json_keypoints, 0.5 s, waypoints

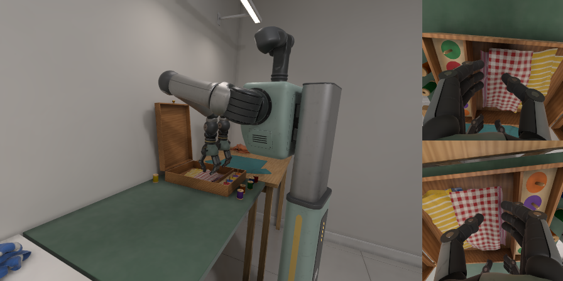R 431 -162 98, 0 1 -100, -98 -21 -1, 32, tips 0 -26 145, 23 23 146, 0 24 146, -23 24 146. L 392 -3 98, -1 0 -100, 97 22 -1, 32, tips 0 26 145, 23 -24 147, 0 -24 146, -23 -24 147. Base. Camera -283 826 437, 62 -77 -16, -77 -64 5
{"right": {"points": [430.4, -163.4, 218.0, 456.2, -156.9, 98.1, 405.6, -167.9, 97.8], "thumb": [0.0, -25.8, 144.9], "index": [23.0, 23.4, 146.1], "middle": [0.0, 23.7, 146.3], "ring": [-23.0, 24.0, 146.4]}, "left": {"points": [393.1, -2.1, 217.8, 417.7, 3.2, 97.6, 366.9, -8.3, 98.0], "thumb": [0.0, 25.8, 145.0], "index": [23.0, -23.7, 146.6], "middle": [0.0, -23.9, 146.4], "ring": [-23.0, -23.8, 146.6]}, "base": [0.0, 0.0, 0.000]}

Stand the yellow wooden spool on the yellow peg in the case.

{"right": {"points": [431.3, -162.9, 220.1, 458.4, -156.3, 100.2, 405.1, -167.9, 100.0], "thumb": [0.0, -27.8, 144.9], "index": [23.0, 26.4, 146.1], "middle": [0.0, 25.7, 146.3], "ring": [-23.0, 26.0, 146.4]}, "left": {"points": [392.7, -2.3, 220.6, 419.3, 3.6, 100.6, 365.7, -8.2, 100.6], "thumb": [0.0, 27.8, 145.0], "index": [23.0, -25.7, 146.6], "middle": [0.0, -25.9, 146.4], "ring": [-23.0, -25.8, 146.6]}, "base": [0.0, -0.1, -0.001]}
